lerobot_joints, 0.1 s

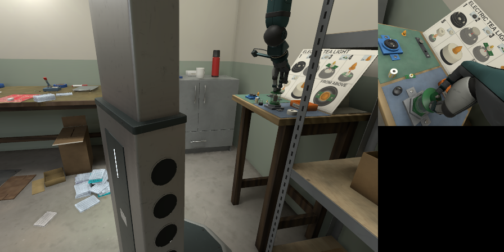R joints 2 78 99 -35 0, 568 2 893, 1 0 -100, 100 -3 1, 9, tips 15 28 125, 16 60 126, 6 44 72. Torso joints 936. Base. Camera -270 -431 1034, 58 73 -36, 79 -61 2
{"j1.pos": 1.5, "j2.pos": 78.1, "j3.pos": 99.3, "j4.pos": -34.7, "j5.pos": 0.0, "grip.pos": 9, "thumb_x.pos": 14.9, "thumb_y.pos": 28.1, "thumb_z.pos": 124.5, "index_x.pos": 15.6, "index_y.pos": 59.9, "index_z.pos": 125.9, "middle_x.pos": 6.3, "middle_y.pos": 43.6, "middle_z.pos": 71.9, "t1.pos": 935.8, "forward.pos": 0.0, "left.pos": 0.0, "turn_left.pos": 0.0}

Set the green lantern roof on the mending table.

{"j1.pos": 1.5, "j2.pos": 76.0, "j3.pos": 101.2, "j4.pos": -34.2, "j5.pos": -0.1, "grip.pos": 0, "thumb_x.pos": 15.9, "thumb_y.pos": 41.2, "thumb_z.pos": 121.0, "index_x.pos": 17.4, "index_y.pos": 47.7, "index_z.pos": 121.9, "middle_x.pos": 6.3, "middle_y.pos": 43.6, "middle_z.pos": 69.0, "t1.pos": 935.7, "forward.pos": 0.0, "left.pos": 0.0, "turn_left.pos": 0.0}
